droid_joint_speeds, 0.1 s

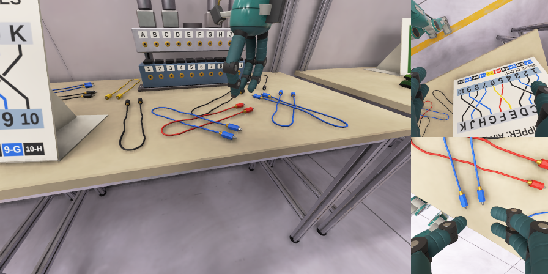R joints 114 41 -106 84 114 -68 98, 502 -75 112, -1 0 -100, 77 -64 0, 29, tips 0 -25 145, 12 22 146, -12 22 146. L joints 79 116 -37 108 122 -116 -82, 266 449 370, -1 1 -100, 30 95 1, 126, tips 0 75 145, 12 -74 147, -12 -74 147. Torso joints 481. Base. Head 0 36. Camera 196 0 202, 81 0 -58, 0 -100 0

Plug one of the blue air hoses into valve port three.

[-0.11, -0.06, -0.03, 0.00, -0.10, 0.11, 0.05, 0.81, 0.000, 0.041, -0.012, 0.000, -0.033, -0.012, 0.000, -0.033, -0.012, 0.00, 0.00, 0.00, 0.01, 0.00, 0.00, 0.01, 0.00, 0.000, 0.000, 0.000, 0.000, 0.000, 0.000, 0.000, 0.000, 0.000, 0.000, 0.000, 0.000, 0.00, 0.00, 0.00]
